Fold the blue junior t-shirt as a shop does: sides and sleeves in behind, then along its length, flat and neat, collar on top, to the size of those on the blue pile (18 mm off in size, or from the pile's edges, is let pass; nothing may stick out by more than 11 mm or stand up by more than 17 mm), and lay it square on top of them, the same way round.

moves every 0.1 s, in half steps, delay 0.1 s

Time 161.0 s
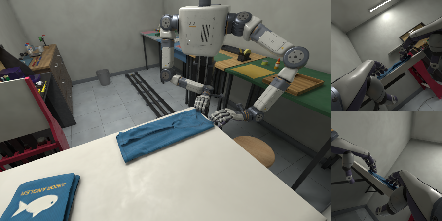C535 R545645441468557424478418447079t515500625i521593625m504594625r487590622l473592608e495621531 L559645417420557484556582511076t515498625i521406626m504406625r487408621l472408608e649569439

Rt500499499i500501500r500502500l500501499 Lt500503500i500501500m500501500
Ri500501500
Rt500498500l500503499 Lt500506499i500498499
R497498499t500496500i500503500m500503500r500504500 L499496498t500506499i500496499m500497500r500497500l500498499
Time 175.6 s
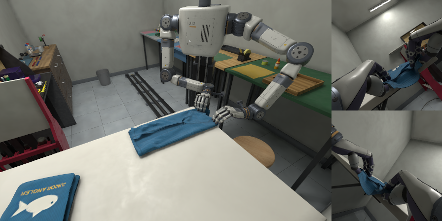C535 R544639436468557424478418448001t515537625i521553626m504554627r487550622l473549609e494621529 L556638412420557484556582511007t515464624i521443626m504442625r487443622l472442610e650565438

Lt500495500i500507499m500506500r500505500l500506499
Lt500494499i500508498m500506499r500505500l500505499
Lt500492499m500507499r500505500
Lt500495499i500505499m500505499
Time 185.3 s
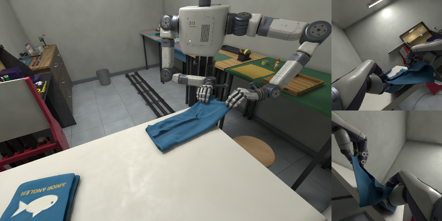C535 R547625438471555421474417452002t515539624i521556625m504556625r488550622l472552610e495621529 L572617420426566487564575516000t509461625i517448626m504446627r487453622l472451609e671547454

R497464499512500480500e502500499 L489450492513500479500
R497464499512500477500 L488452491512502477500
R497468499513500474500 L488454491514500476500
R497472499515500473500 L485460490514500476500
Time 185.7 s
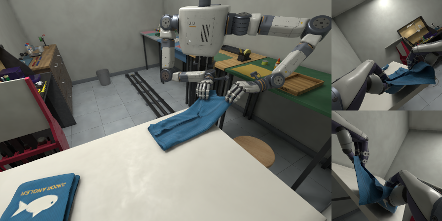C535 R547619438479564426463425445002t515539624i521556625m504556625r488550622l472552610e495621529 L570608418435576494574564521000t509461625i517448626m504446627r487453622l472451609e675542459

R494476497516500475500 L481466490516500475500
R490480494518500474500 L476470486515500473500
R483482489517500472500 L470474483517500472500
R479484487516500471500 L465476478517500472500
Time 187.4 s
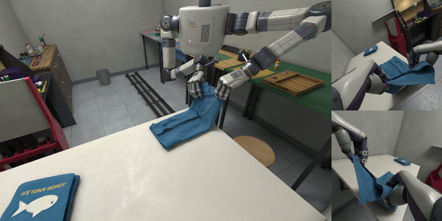C535 R538612432516584448436469430002t515539624i521556625m504556625r488550622l472552610e497621529 L555597409476596516593518532000t509461625i517448626m504446627r487453622l472451609e658526440

hold
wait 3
R494500497503500496500 L491500496503500496500
R486500492506500490500 L481500490507500492500
R480500488508500486500 L472500483508500489500
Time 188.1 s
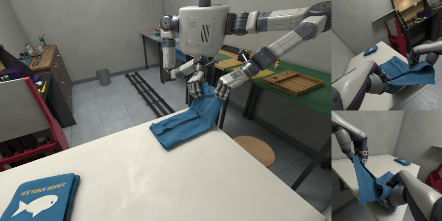C535 R538612432517584448436469430002t515539624i521556625m504556625r488550622l472552610e497621529 L554597409476596516593518533000t509461625i517448626m504446627r487453622l472451609e658526439

R476500486509500483500 L469500481508500486500
R476500486509500483500 L467500482508500486500
R476500486511500483500 L466498480508500486500
R473502485511500483500e474492482 L465500478507500484500
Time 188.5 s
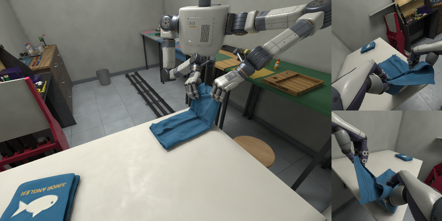C535 R534612430525585453433480428002t515539624i521556625m504556625r488550622l472552610e497621528 L549598406484596522594508533000t509461625i517448626m504446627r487453622l472451609e649522433

R472502483512500480500e456488474 L462502478507500484500
R470502483512500480500e444486469 L460506477507500484500
R470504483512500480500e445486471 L459506475508500486500
R470504483513500479500e443484472 L459506475508500486500
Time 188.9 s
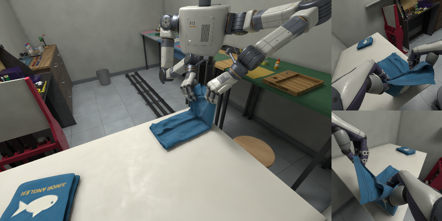C535 R530612427536584459431493427002t515539624i521556625m504556625r488550622l472552610e491619524 L543598402493596527594497533000t509461625i517449626m504446627r487453622l472451609e637518427

R470504483513500479500e444482474 L458506473508500486500
R469504481513500479500e443480477 L458508473507500484500t508474490
R467506482513500479500e443478479 L456510474507500487500
R466506480512500477500e442476482 L456512474507500487500
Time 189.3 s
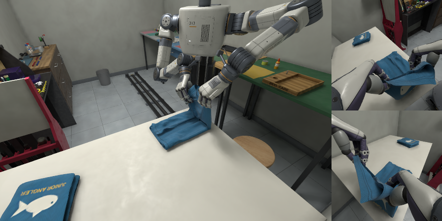C535 R525613424547581466432509428002t515539624i521556625m504556625r488550622l472552610e480616519 L535599398502595532594487533000t509461625i517449626m504446627r487453622l472451609e624518423

R467508482512500477500e447476486 L456514474507500487500
R466510480512500477500e460482490 L455516472507500487500
R466512480514500476500 L455518472506500490500
R466514480514498476500 L455522472506498490500
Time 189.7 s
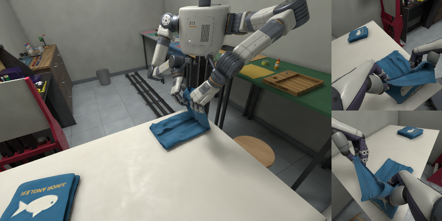C535 R519614421558576472434525429002t515539624i521556625m504556625r488550622l472552610e470612516 L527602393510592537592477532000t509461625i517449626m504446627r487453622l472451609e610520420

R468516479513498479500 L458524473506498490500
R469516481512500480500 L459526475506500490500
R472516483512500480500 L462526478504500491500
R481510490 L475518484
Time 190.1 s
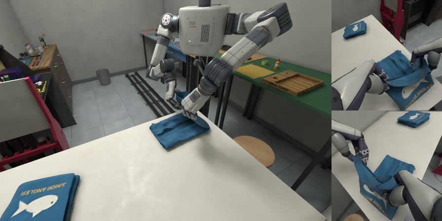C535 R513617417569569479439540431002t515539624i521555625m504556625r488550622l472552610e468610515 L519606388516590541590470531000t509461625i517449626m504446627r487453622l472451609e596526418

hold
L499500498
hold
hold
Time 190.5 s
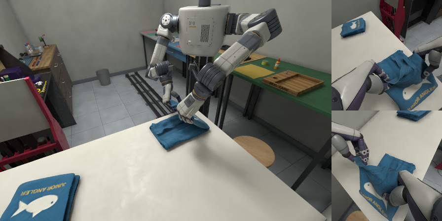C535 R511618416573565481442546433002t515539624i521555625m504556625r488550622l472552610e468610515 L516608386518589542589467531000t509461625i517449626m504446627r487453622l472451609e590530419

R500502500 L500500500
R503502498 L503500498 B500500498
R510500497 L510500497 B500500496
R513500495500498500500 L516498496500498500500 B500500493
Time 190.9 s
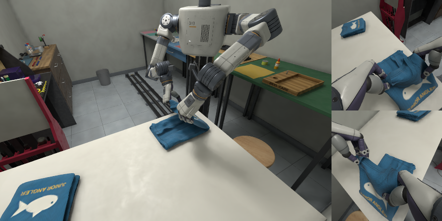C535 R511618416573566481442546433002t515539624i521555625m504556625r488550622l472552610e468610515 L516608386518589541589467531000t509461625i517449626m504446627r487453622l472451609e590529418

R517500493502496499500 L522500495500496500500 B500500491
R520500491502494499500 L527500492500494500500 B500500488
R526500490500494500500 L534500490502494499500 B500500486
R531500490500492500500 L538500490502494499500 B500500484
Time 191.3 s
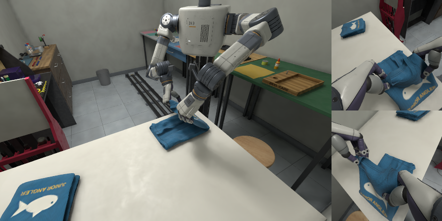C535 R511618416573565481441546433002t515539624i521555625m504556625r488550622l472552610e469610515 L516608386518589541590467530000t509461625i517449626m504446627r487453622l472451609e590529417

R533500489500492500500 L543500490500492500500 B500500483
R536500487500492500500 L546500488500492500500 B500500481
R540500485500492500500 L550500486500490500500 B500500479
R541500484500490500500 L552500487500490500500 B500500477
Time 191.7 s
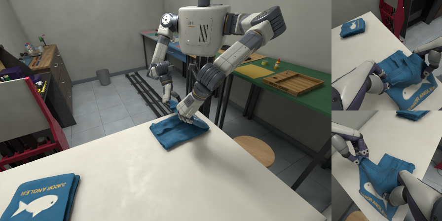C535 R511618416573565481441546433002t515539624i521555625m504556625r488550622l472552610e470609516 L516608386519589542589467530000t509461625i517449626m504446627r487453622l472451609e591527415

R543500483500490500500 L555500488500490500500 B500500476
R546500484500490500500 L557498487500490500500 B500500476
R548500483500490500500 L558500486500490500500 B500500476
R548498483500488500500 L560498485500490500500 B500500475
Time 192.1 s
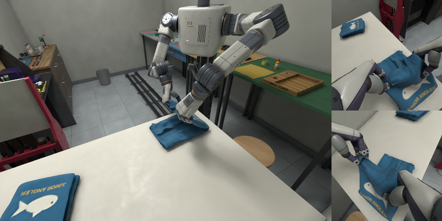C535 R510618416573566481441546434002t515539624i521555625m504556625r488550622l472552610e472608517 L515608387519589542590467530000t509461625i517449626m504446627r487453622l472451609e592526412

R546500484500488500500 L560500485500490500500 B500500475
R546500484500490500500 L557500484500490500500 B500500475
R543500483500490500500 L556500485500490500500 B500500476
R543498483500490500500e512490477 L552500487500490500500 B500500477
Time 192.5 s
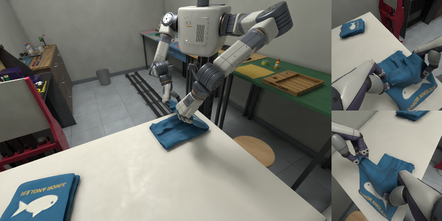C535 R510618416573566481441546434002t515539624i521555625m504556625r488550622l472552610e474607519 L515608387519589541590467530000t509461625i517449626m504446627r487453622l472451609e592524410

R541500484500490500500e511490478 L552500487500490500500 B500500479
R538500486500492500500e513492482 L548500487500490500500 B500500480
R534500488500492500500e514494483 L543500487500492500500 B500500481
R533500489500492500500 L540500489502494499500 B500500483
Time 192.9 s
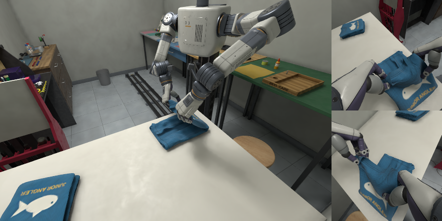C535 R510618416573566481441546434002t515539624i521555625m504556625r488550622l472552610e475605519 L515608387518589541590468530000t509461625i517449626m504446627r487453622l472451609e593523408

R528500489500494500500 L535500492500494500500 B500500485
R522500490500496500500 L530498492500494500500 B500500488
R518500492500496500500 L524500494 B500500490
R515500494500496500500 L519500494499496498500 B500500492
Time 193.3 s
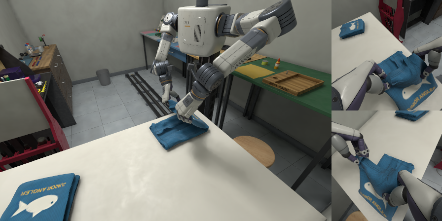C535 R510618416573566480441546434002t514539624i521555625m504556625r488550622l472552610e477604520 L515608387519589542590467530000t509461625i517449626m504446627r487453622l472451609e593522407

R510500497 L512500498 B500500494
R506500499 L506500499
hold
hold
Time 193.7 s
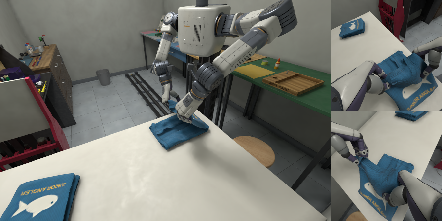C535 R510618416573566480441546434002t515539624i521555625m504556625r488550622l472552610e477604520 L515608387519589541589467530000t509461625i517449626m504446627r487453622l472451609e593522407

hold
hold
hold
R493506492503498494500e485490494 L491510491503500496500
R488512486508498486500e474478487 L481522483504498495500
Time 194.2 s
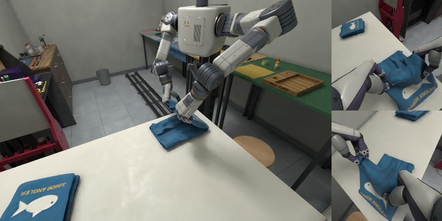C535 R510618416573566480441546434002t515539624i521555625m504556625r488550622l472552610e477604520 L515608387519589541589467530000t509461625i517449626m505446627r487453622l472451609e593522407

R479516482511498483500e470474483 L471532477505498493500
R474518482511500483500e476476486 L469534478505498493500
R476518486509500483500e482480487 L470534480503500494500
R480516488507500484500e484480488 L472534483503500494500
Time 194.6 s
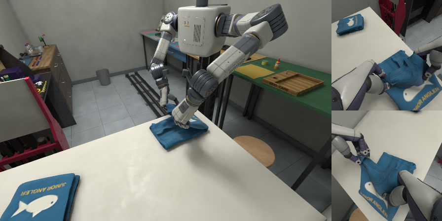C535 R507621414579559485446555436002t515539624i521555625m504556625r488550622l472552610e473600518 L511613383522587544588462530000t509461625i517449626m505446627r487453622l472451609e585526406

R483516489508500486500e485482490 L476536486
R481516490507500487500e487484489 L476536486502500495500
R483516491508500489500e489484488 L481536486502500495500
R484516493506500490500e490484490 L483536489503500496500
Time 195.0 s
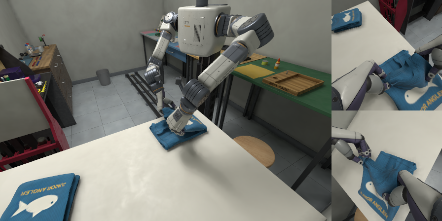C535 R504623412584552488452563439002t515539624i521555625m504556625r488550622l472552610e470596515 L506619380525585546586459529000t509461625i517449626m505446627r487453622l472451609e575533406

R487516493506500490500e491484489 L486534492503500496500
R487516493506500490500e491484489 L489532492
R489514492505500493500e491484489 L489530492501500497500
R490512494505500493500e492486490 L493528495501500497500
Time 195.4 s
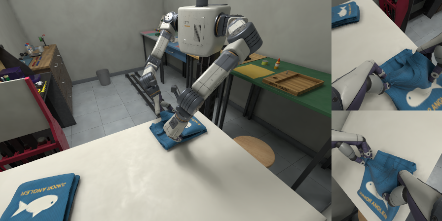C535 R501626410588547490457569442002t515539624i521556625m504556625r488550622l472552610e468593513 L503626379528584547585456528000t509461625i517449626m505446627r487453622l472451609e568539407

Rm501494498 L494518497
L499508498
hold
R500500500
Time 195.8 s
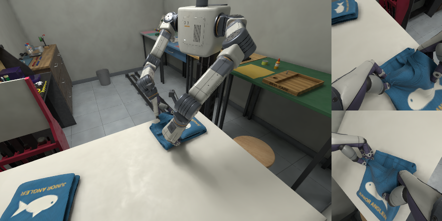C535 R500628410589544491459572443002t515539624i521556625m504556625r488550622l472552610e467592512 L502630378529583548585455528000t509461625i517449626m505446627r487453622l472451609e565543408

hold
hold
hold
R497496499 L499498498
R496494497e490490499 L496494497
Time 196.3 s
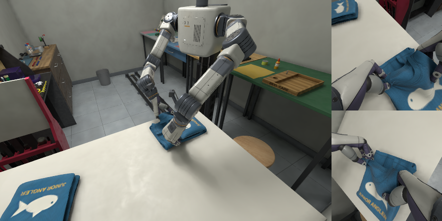C535 R500628409589544491459571443002t515539624i521556625m505556625r488550622l472552610e467592512 L502630378529583547585455528000t509461625i517449626m505446627r487453622l472451609e565543408

R494492497e485484497 L494492497
R489494497e482482496 L493492495
R486492496e485484494 L490494494
R487494493e487484493 L490494494
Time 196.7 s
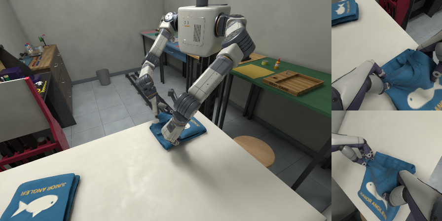C535 R499626409589544491459571443002t515539624i521556625m505556625r488550622l472552610e465589511 L501628377529583547585455528000t509461625i517449626m505446627r487453622l472451609e564543408

R486494492e489484492 L489498492
R484498493e490484494 L489500492
R485502494e493484495 L490504494
R486504496e493486495 L490504494
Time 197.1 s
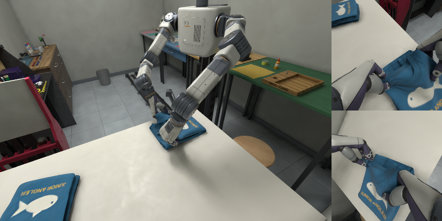C535 R496626407589544491459572443002t515539624i521556625m505556625r488550622l472552610e463586510 L499628376529583547585455528000t509461625i517449626m505446627r487453622l472451609e561544409

R489506497e493488495 L493506495
R491504496e494490497 L494506497
R494502497e496492497
R497502499 L499502498
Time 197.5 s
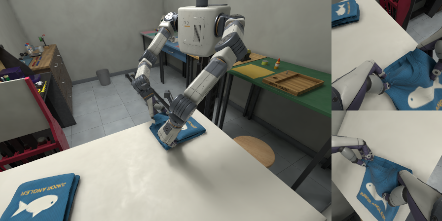C535 R494627407589544491459571443002t515539624i521556625m505556625r488550622l472552610e462584509 L497629375529583547585455528000t509461625i517449626m505446627r487453622l472451609e558546410

hold
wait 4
R502496503t503519493i499488496
R503494505t502511496i499494498m500497499r500503500l500504500e490496506
R504494507t501500499i500501499m500503499r500509500l499507500e488496507
